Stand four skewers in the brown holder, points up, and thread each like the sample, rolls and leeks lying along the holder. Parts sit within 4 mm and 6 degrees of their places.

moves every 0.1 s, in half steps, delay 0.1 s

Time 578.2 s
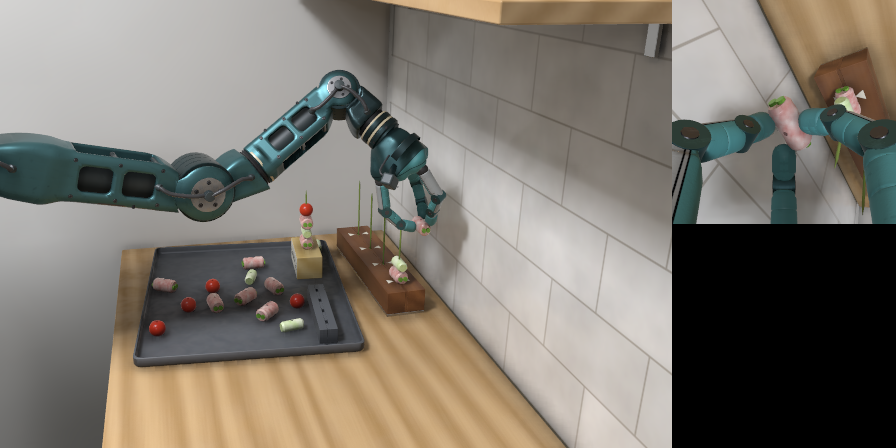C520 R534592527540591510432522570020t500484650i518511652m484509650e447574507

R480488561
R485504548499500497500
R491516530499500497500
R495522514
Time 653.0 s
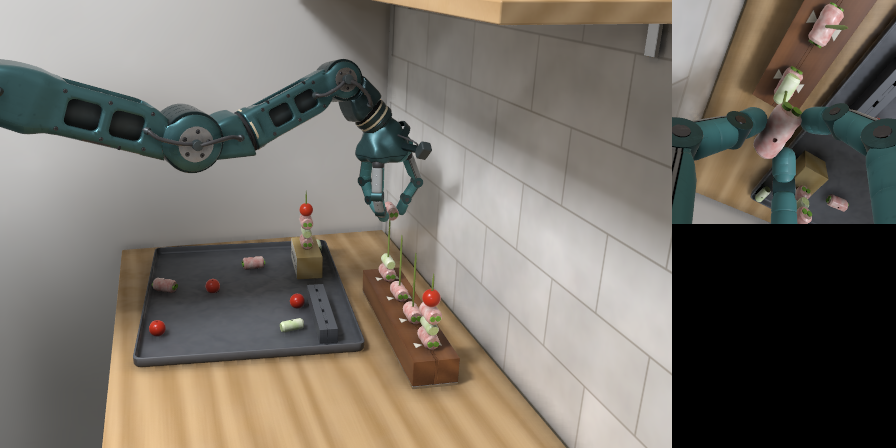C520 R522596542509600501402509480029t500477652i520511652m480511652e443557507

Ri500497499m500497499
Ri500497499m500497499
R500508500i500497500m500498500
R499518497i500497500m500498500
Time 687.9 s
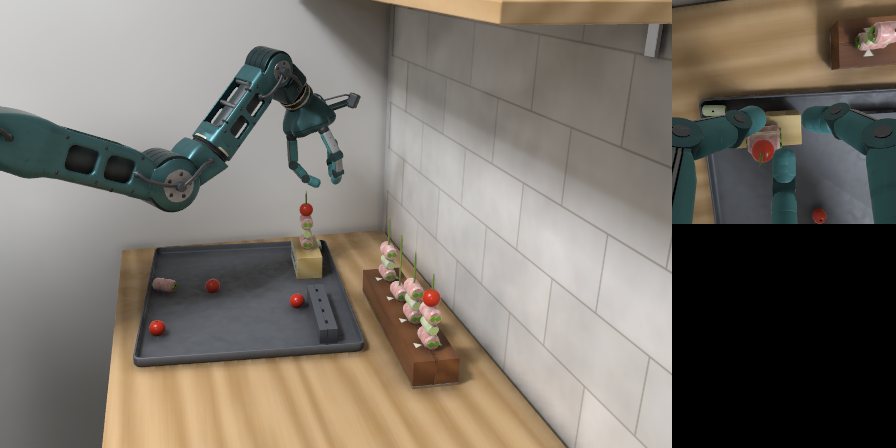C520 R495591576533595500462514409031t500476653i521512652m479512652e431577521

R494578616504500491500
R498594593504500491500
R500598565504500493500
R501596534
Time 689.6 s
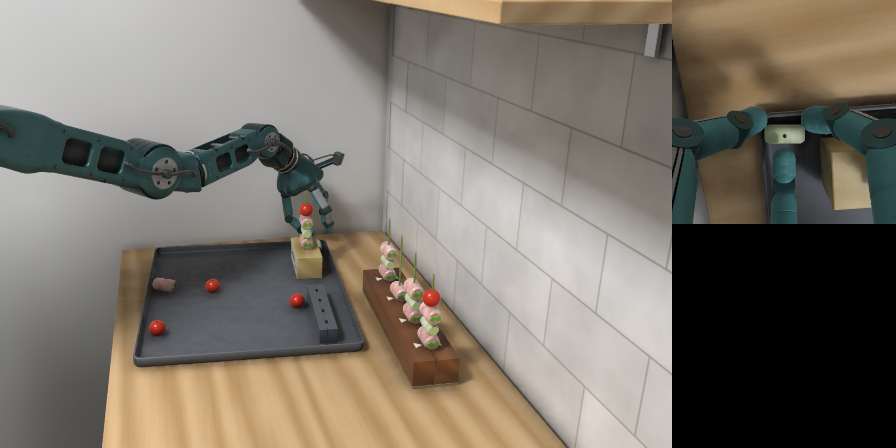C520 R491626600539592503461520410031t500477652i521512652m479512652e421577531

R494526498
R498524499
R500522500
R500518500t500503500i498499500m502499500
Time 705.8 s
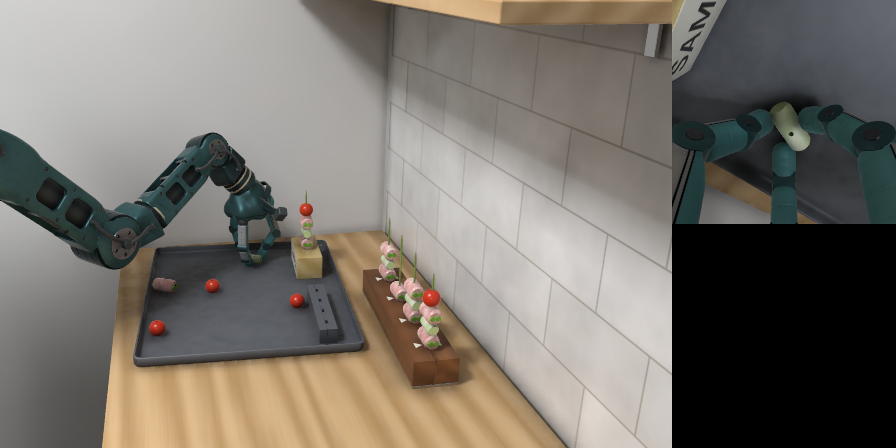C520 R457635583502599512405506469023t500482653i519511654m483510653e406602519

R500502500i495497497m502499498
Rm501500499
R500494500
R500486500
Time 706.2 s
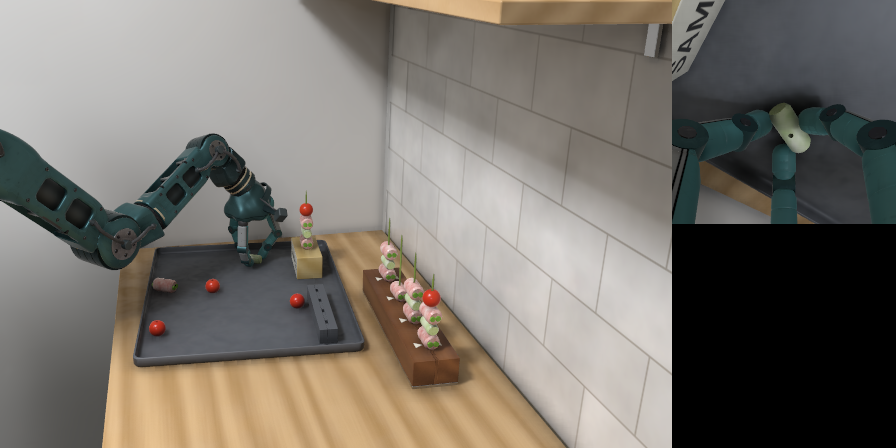C520 R457635583502599512405506469023t500481651i518511652m483510651e405602519

R500464500m502500500
R502436497500502500500m502500500
R507414486500506500500m502500500
R518404466500514500500m502500499
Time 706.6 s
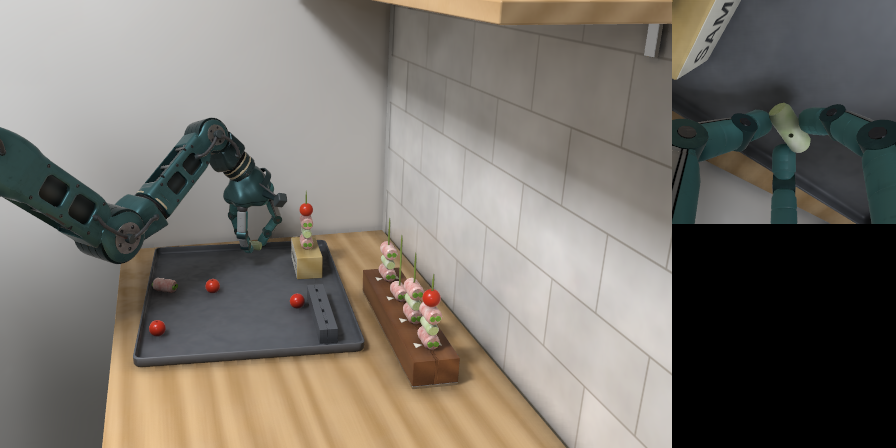C520 R458626583502599513405506470023t500481651i518511652m483510652e407600520

R531400444500522500500m502500499
R547400420501532498500m502501499
R557406406501538498500m502499499
R564416401500542500500
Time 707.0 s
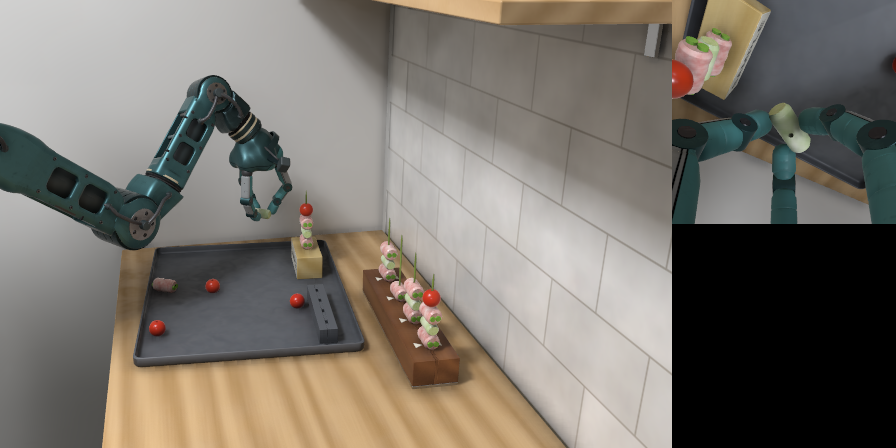C520 R465605569506599513401507489023t500481651i518511652m483510651e413595522

R572436404498546499500
R579464408498546499500
R586486416500546500500
R594496426500546500500
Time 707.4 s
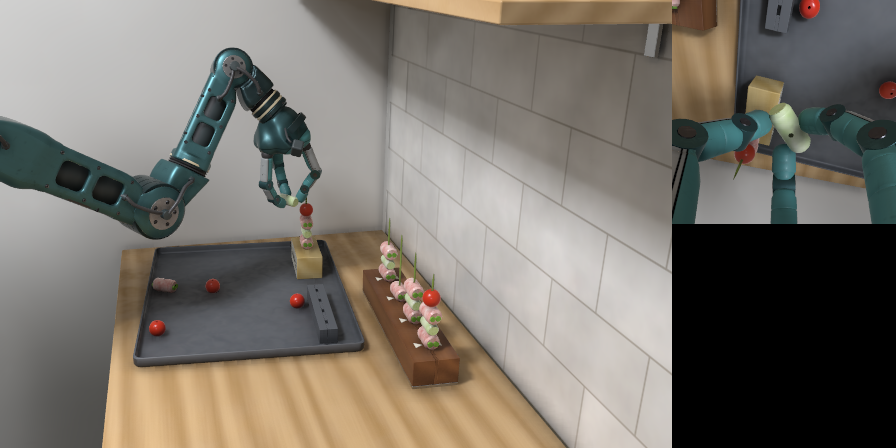C520 R481593549510599511403508521023t500481651i518511652m484509651e424588518

R599500436499546497500
R605500445499544497500
R609500453499544497500
R611498461499544497500
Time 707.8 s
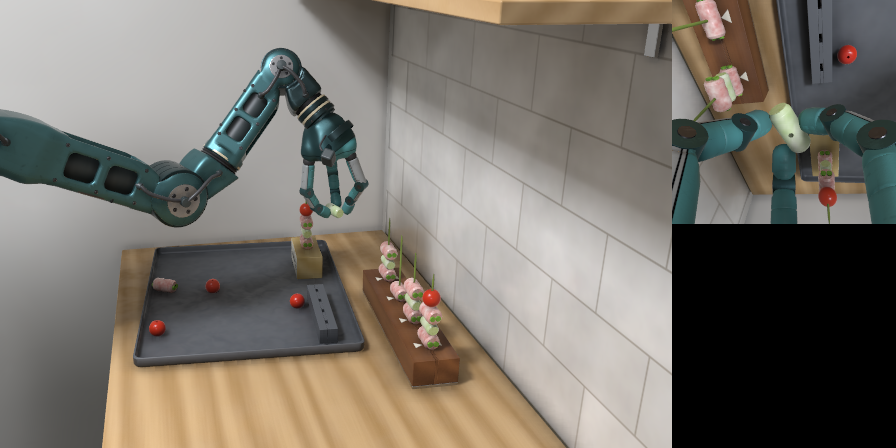C520 R502593536514599507415508552023t500481651i518511652m484509651e435580513

R602500470501538496500
R588500477502532497500
R563500485501524498500
R537496491499512497500
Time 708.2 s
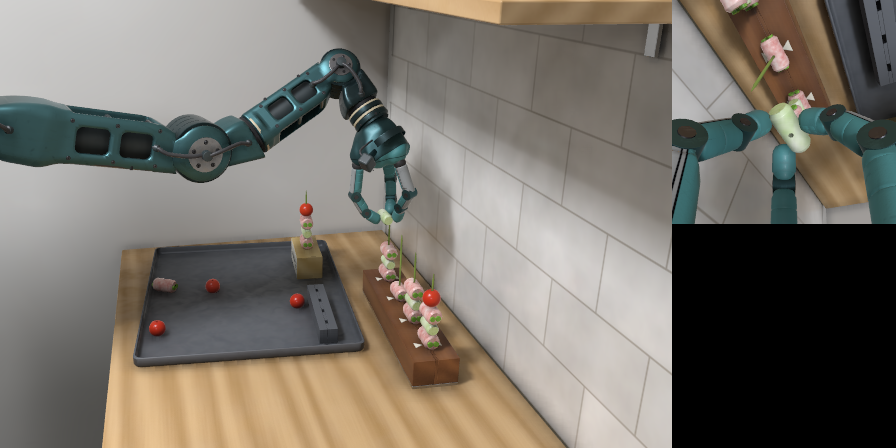C520 R523593529515599504432508573023t500481651i518511652m484509651e446562510

R517498497499506497500
hold
R501500503501500498500
hold
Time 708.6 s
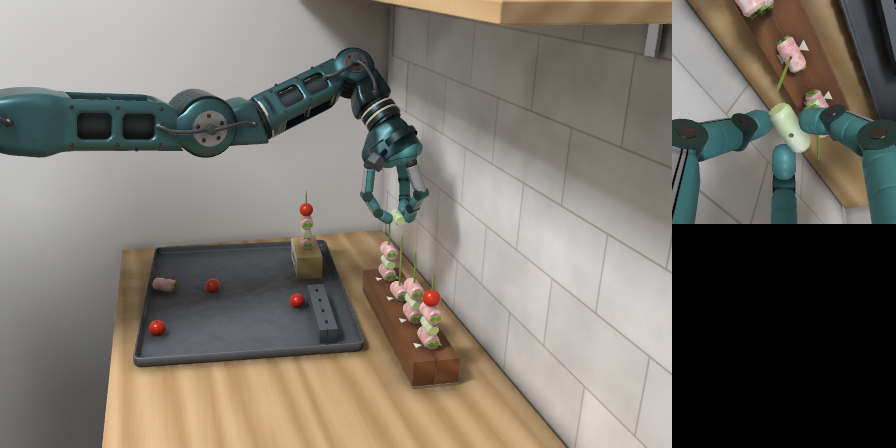C520 R526593528517599503435509576023t500481651i518511652m484509651e448552510

hold
R501502496
R502502489500498500500
R506504480499496502500
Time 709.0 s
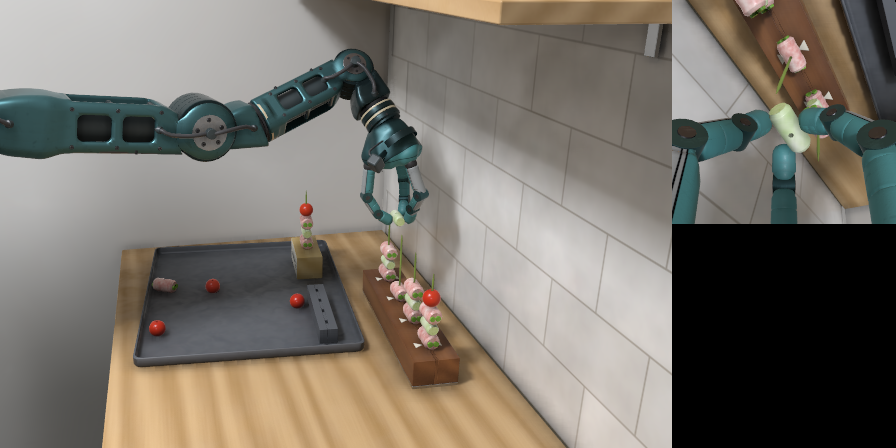C520 R526593528517599503435509576023t500481651i518511652m484509651e448553510

R508504474498494503500
R506506477
R503506485499498502500
R500506493
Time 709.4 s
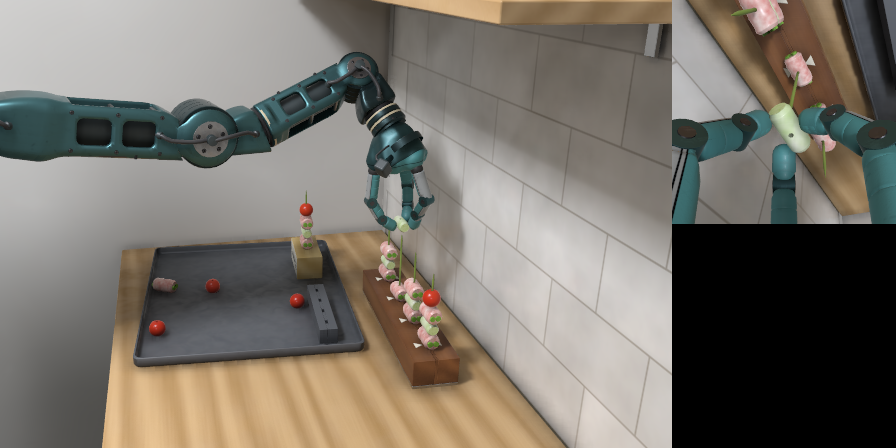C520 R527594523515599503433508573023t500481651i518511652m484509651e449555507

R498506499
R500508500
R500510500
hold
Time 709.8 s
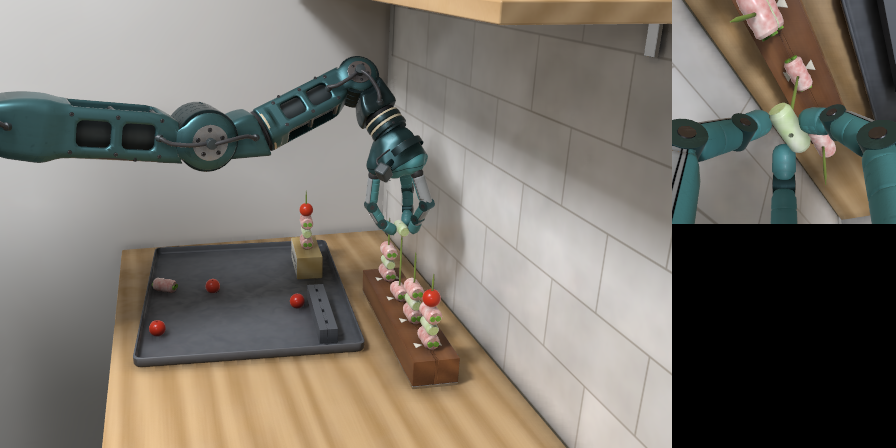C520 R527596523515599503432508573023t500481651i518511652m484509651e449556506

hold
hold
R500506500
R500516500
R502534501
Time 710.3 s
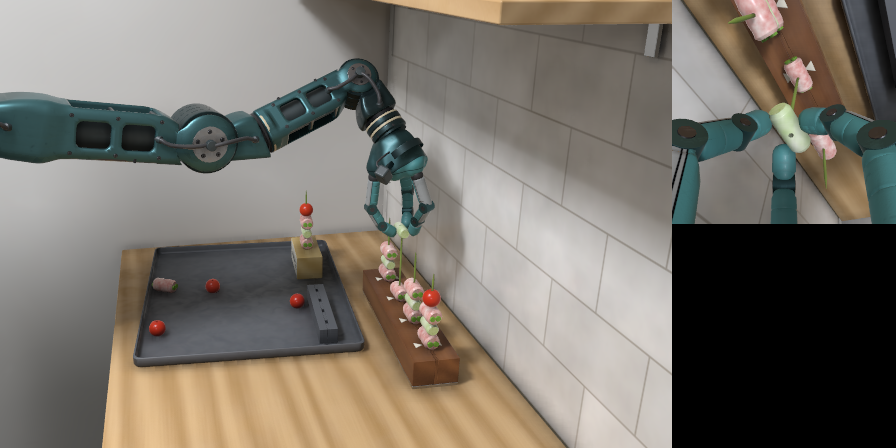C520 R527597523515599503432508573023t500481651i518511652m484509651e449557506

R502548501
R502558501
R502562501
R500560500
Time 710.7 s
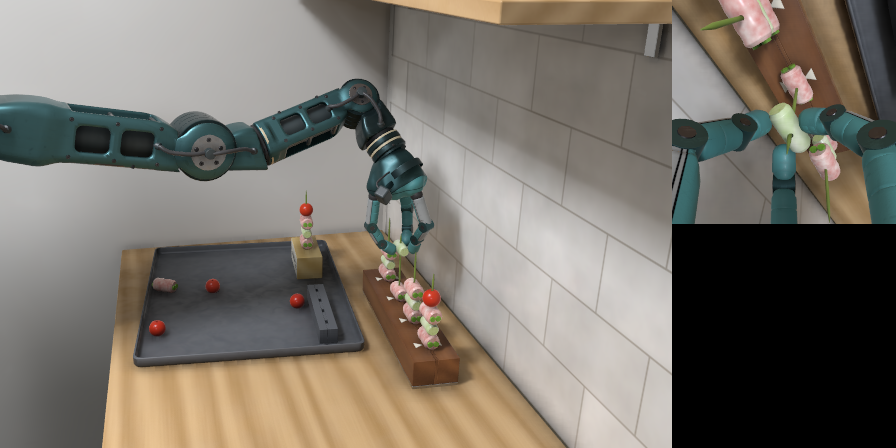C520 R528606523515599502432508573023t500481651i518511652m484509651e448560506

R501554498
R501540498
R500524500i497498499
R502510501i499499500m501500500
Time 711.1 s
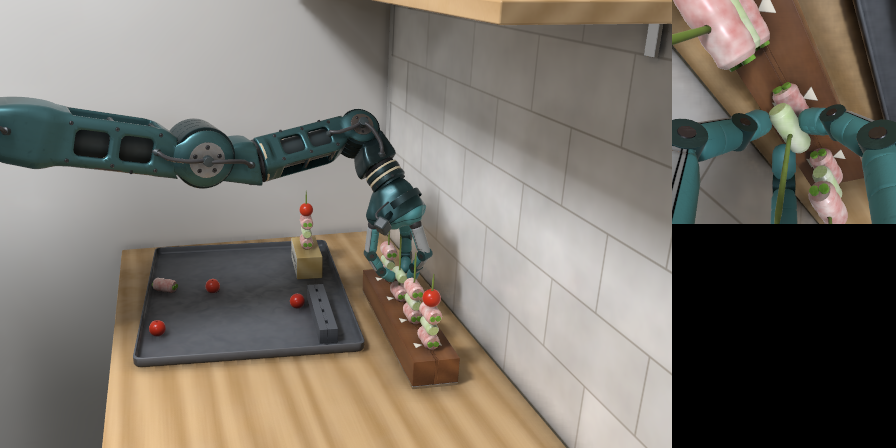C520 R528617523515599502432508573023t500481651i518511652m484509651e448562506

R502504501t500499500i501500500m499500500
R500502500t500498500i501501500m499501500
Rt500497500i501501500m498501500
Rt500497500i502501500m497502500
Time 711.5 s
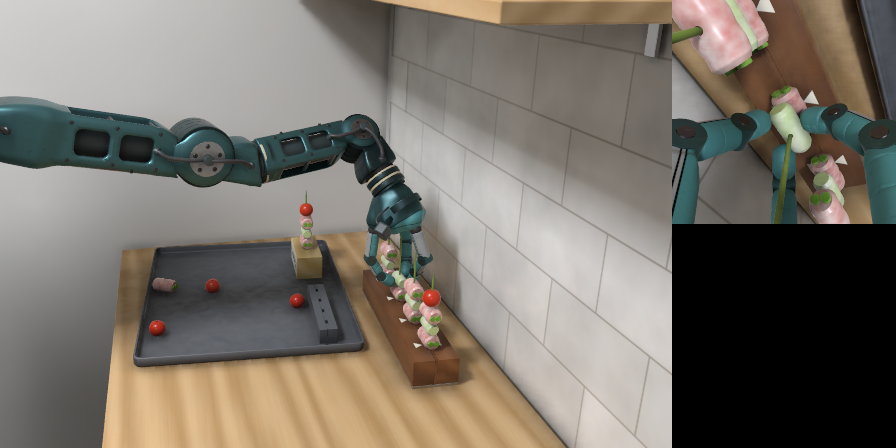C520 R528619523515599502432508573025t500480651i520512653m483510651e448562506

Rt500497500i503502500m497502500
Rm497502500
Rt500498501m497502501
R500498500t500498501
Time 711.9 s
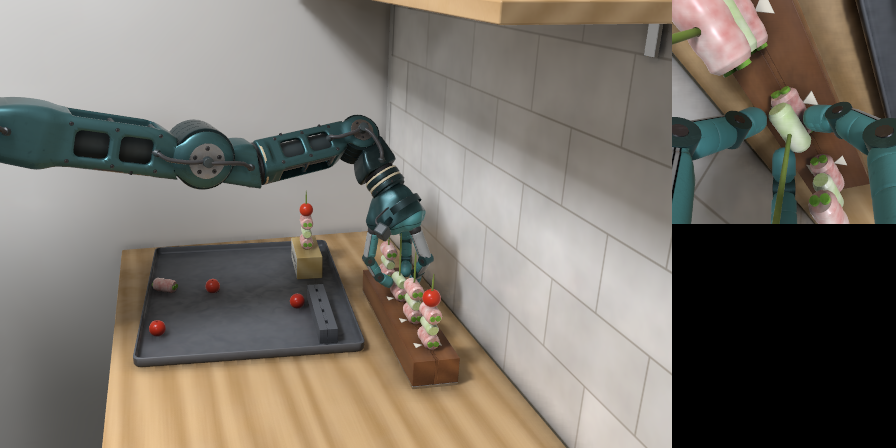C520 R528619523515599503432508573032t500476651i523513653m480512651e448563506

R500488500t500498501m498501501e500490500
R500474500t500498500e500474500
R500460500e500462500
R500456500t500499500e500460500
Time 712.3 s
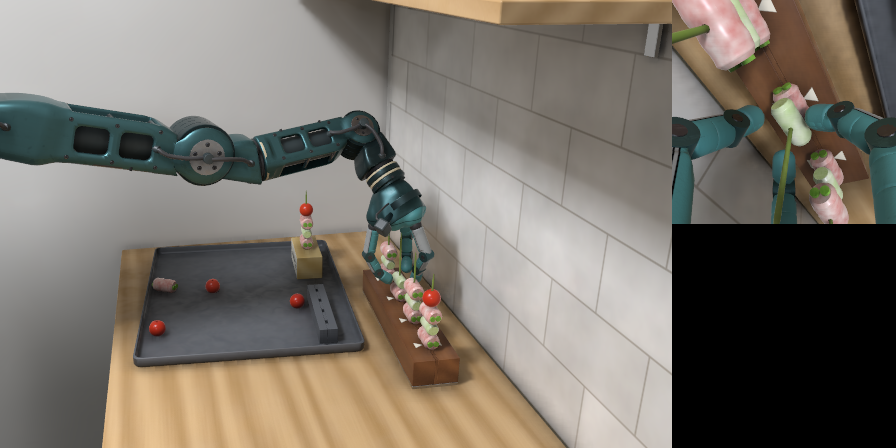C520 R528616523515599503432508573036t500474652i523513653m478513652e448560506

R500462500e500464500
R500478500e500472500
Re498486499
R500500500
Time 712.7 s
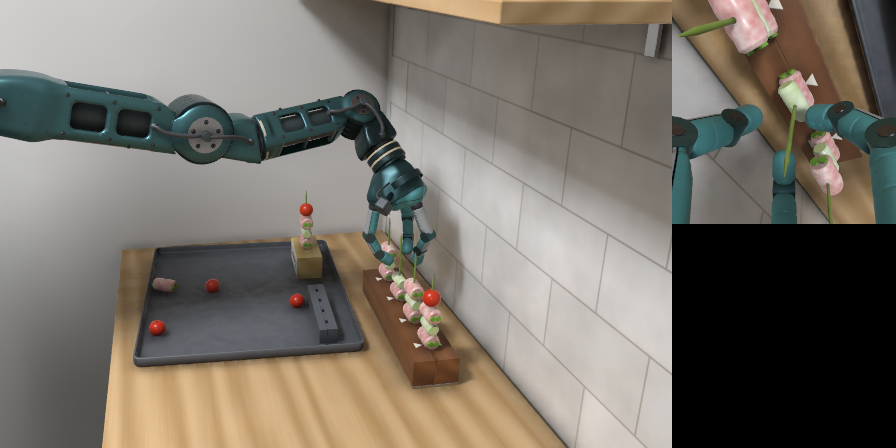C520 R528609523515599503432508573037t500473652i523513653m477513652e448553506

hold
hold
hold
R500490500t500494500i505503500m494503500
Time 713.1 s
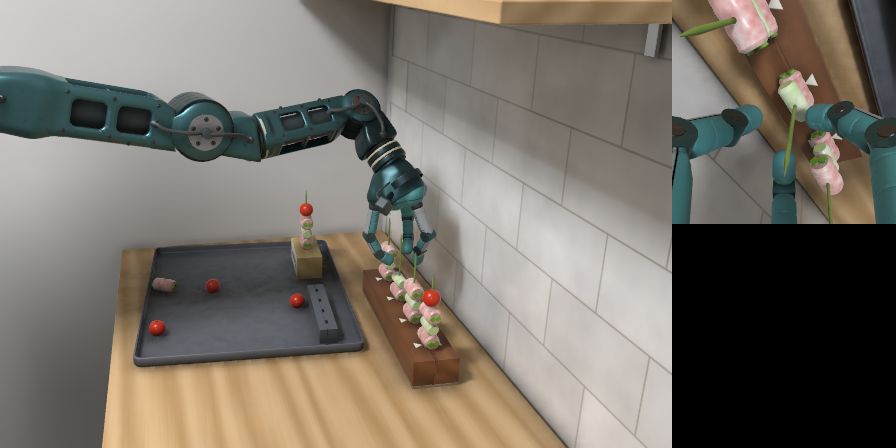C520 R528609523515599503432508573037t500473652i523513653m477513652e448552506

R500476500
R500452500
R496432502
R489426509500496500500
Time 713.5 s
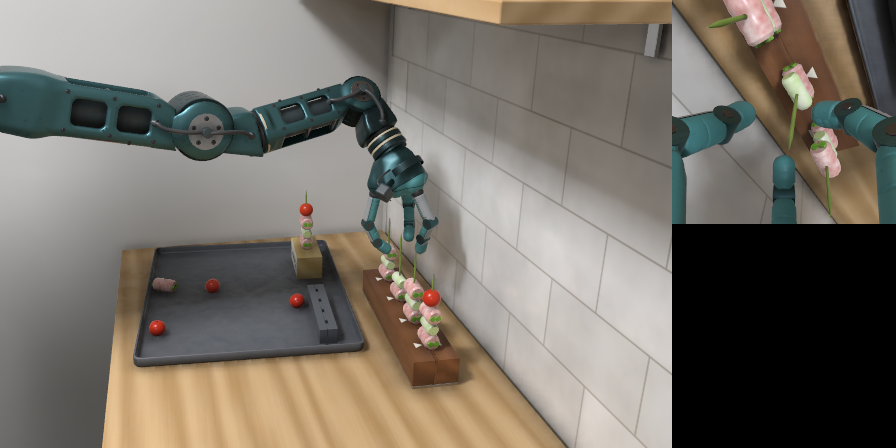C520 R528601523515599503432508573048t500467652i528516653m472516653e448552506

R477438520500492500500
R454468539500486500500
R431496555501478498500
R411510563501474498500
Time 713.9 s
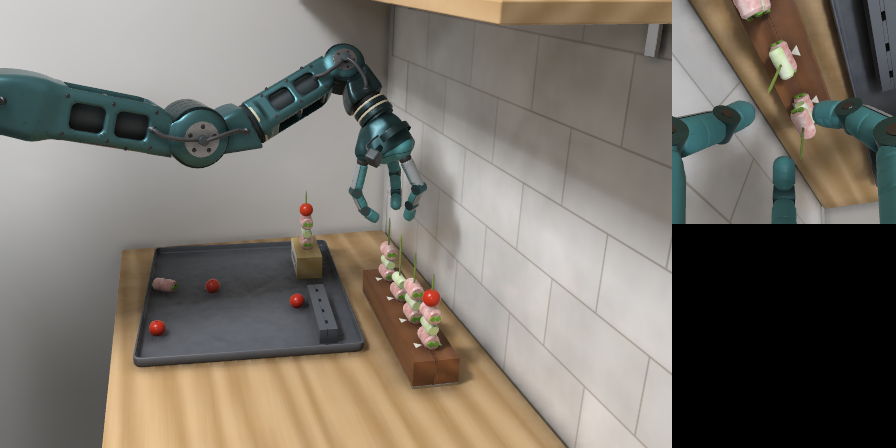C520 R521591529515599504427509568049t500467652i528516653m472516653e446555508

R399512564501472498500
R392512560503470499500
R388510555502470501500
R385508545502470501500
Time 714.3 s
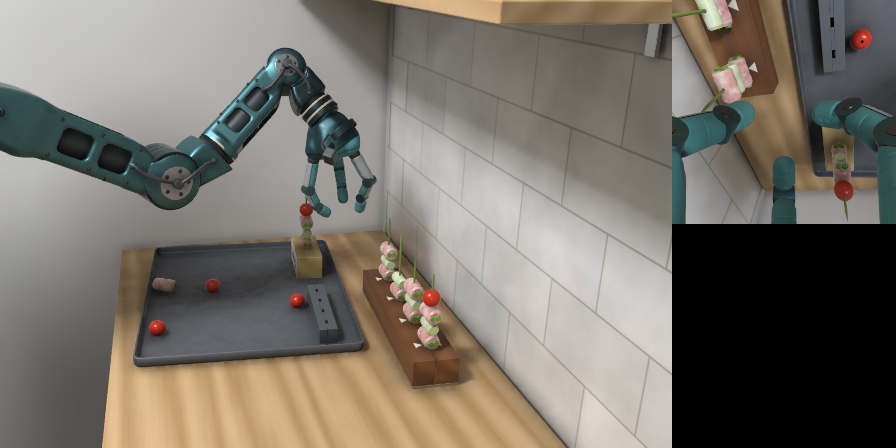C520 R499593543516598509414509551049t500467652i528516653m472516653e433574513

R381508540503470499500
R378506534503468499500
R377504528502468501500
R376510520502468501500
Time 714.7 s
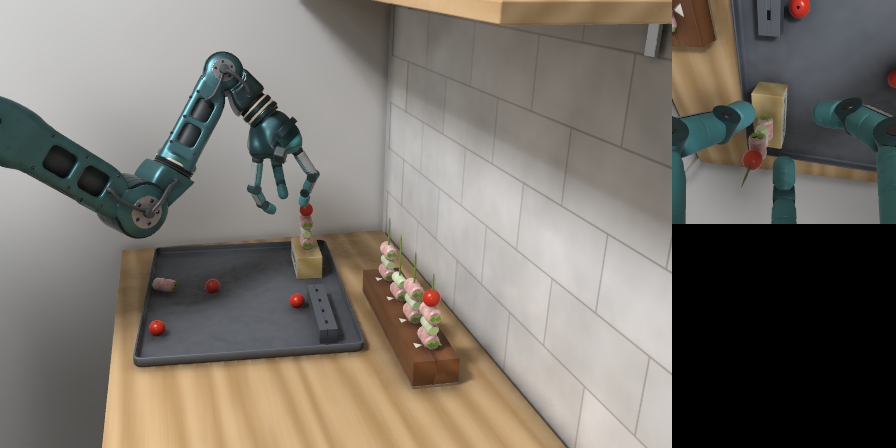C520 R470595551514598515404510527049t500467652i528516653m472516653e415589515

R376522513502468501500
R374548504503468499500
R374570497503468499500
R374580490501466498500
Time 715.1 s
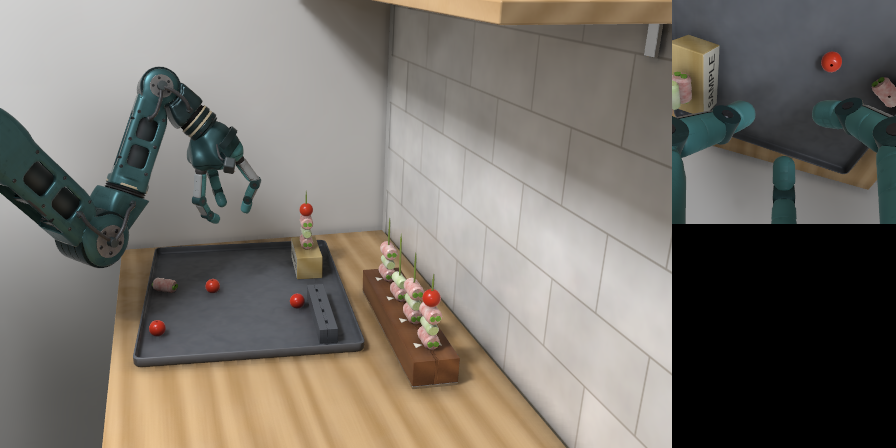C520 R443604553512597520401511504049t500467652i528516653m472516653e397602508

R380580484501466498500
R400576481502472501500
R423568482502478501500
R453548487502486501500
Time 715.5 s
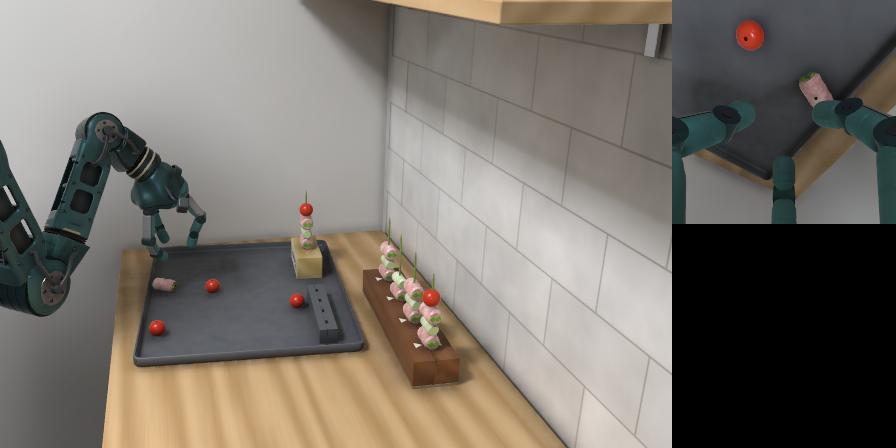C520 R423618550509597522402512485049t500467652i528516653m472516653e384611494

R476528493502492501500
R491512499
hold
hold
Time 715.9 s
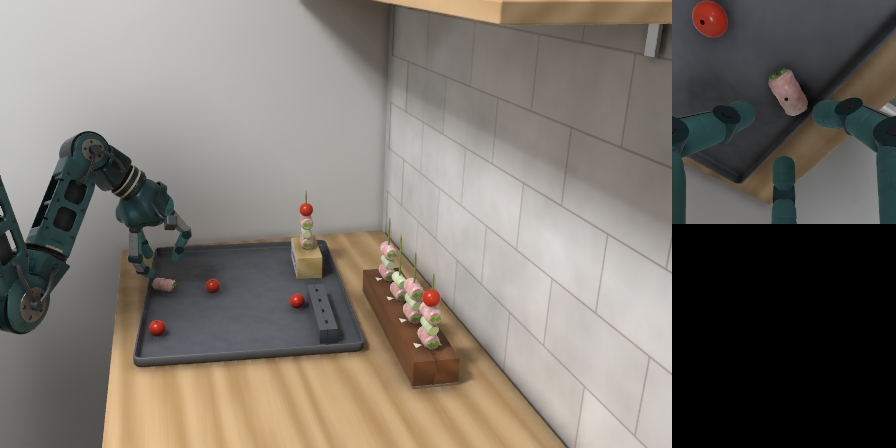C520 R418624549507597524403512480049t500467652i528516653m472516653e379613485

hold
R503504499
R506508502
R509512504
R513516506500502500500
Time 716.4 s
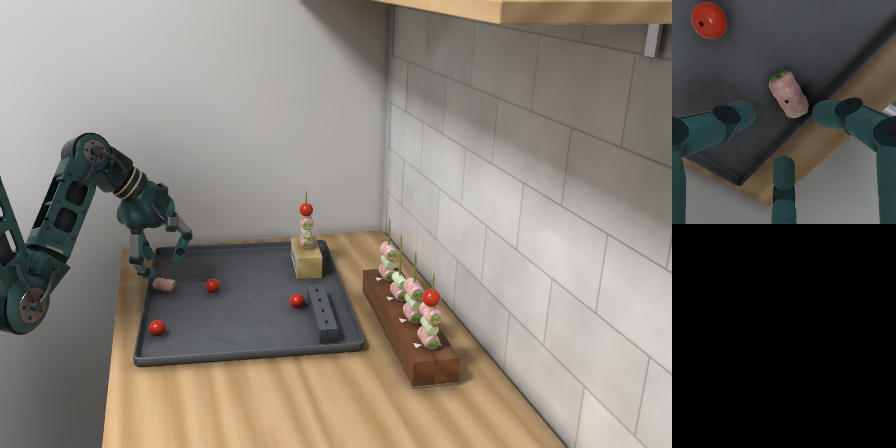C520 R418625549507597523403512480049t500467652i528516653m472516653e379613484

R514520505
R511522502
R504524501
R500524500
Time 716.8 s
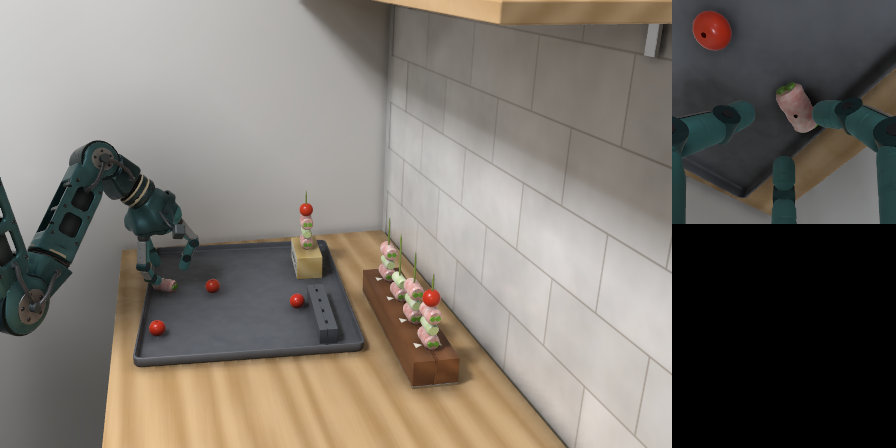C520 R421629550507597523403512481049t500467652i528516653m472516653e379613483

R498522499
R500518500t500502500i497498500m503499500
R500512500t500508500i492496500m507496500
R500508500t500511500i489494500m511494500
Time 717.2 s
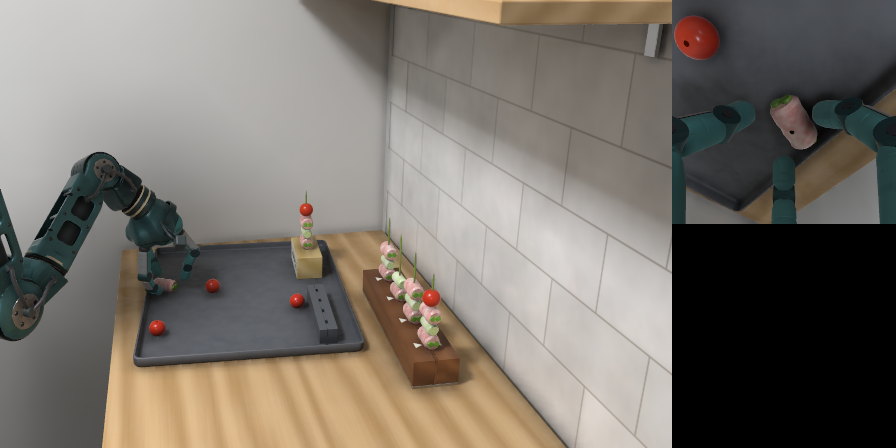C520 R421633550507597523403512481048t500467652i528516653m472516653e378614481

Rt500512500i489494500m511494500
Rt500509500
Rt500502499i495497497m504498498
Rt500502497i492496495m504498496
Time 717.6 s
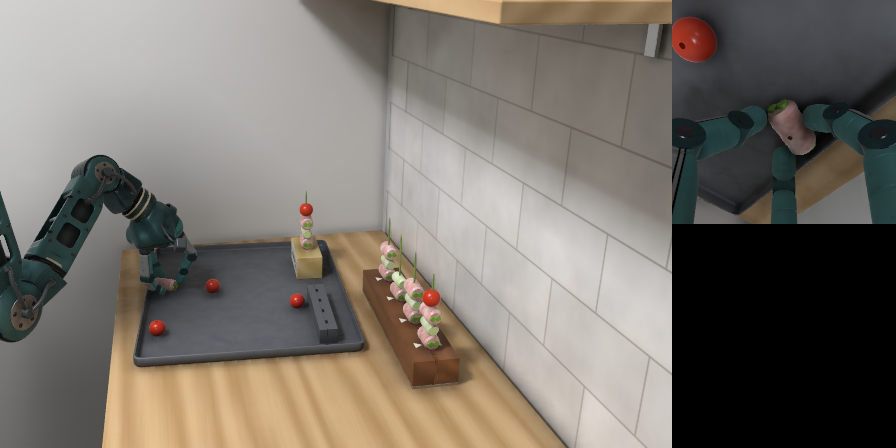C520 R421634550508597523403512481030t500477653i522512654m480511654e378614480

R500500500t500502497
R500490500t500501499i495497497m500500499
R502476501500502500500i496497498
R511450502499504502500i496497498
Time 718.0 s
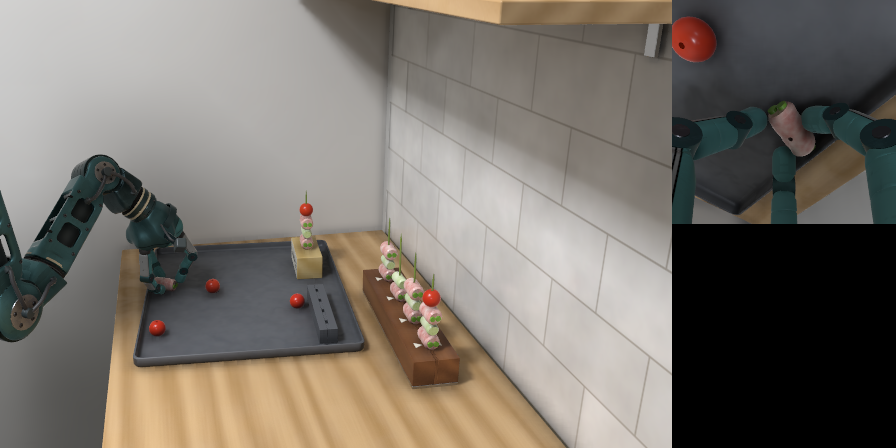C520 R421633550507597523403512481029t500477652i521512652m481511651e378614481

R525424505499508502500i496497498
R555408508499516502500i495497498m501500500
R583402510499524502500t500502499i495496498m502500500
R604400510499530502500i494496497m502499499
